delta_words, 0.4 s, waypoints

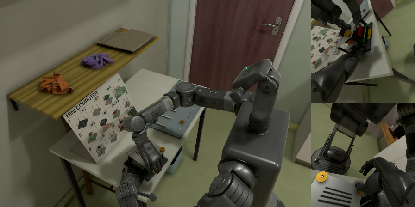R -9 889 641, 0 100 1, 67 0 -75, 31, tips 19 23 125, 24 69 125, 6 69 125, -10 40 66, -22 39 59. L -112 1000 587, -18 98 10, -15 7 -99, 30, tips 55 -104 74, 27 -143 97, 4 -153 102, -18 -145 97, -40 -123 85. Base. Camera 990, 0 64 77, 100 0 0

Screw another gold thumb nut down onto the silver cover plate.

R left 16 near 17 tipaway 0 close 4t492504499i500499500m500500500r500500500l500500499 L right 1 down 13 near 7 tipnear 5 close 15i501508509m502514513r500500500l500501500 B500500500
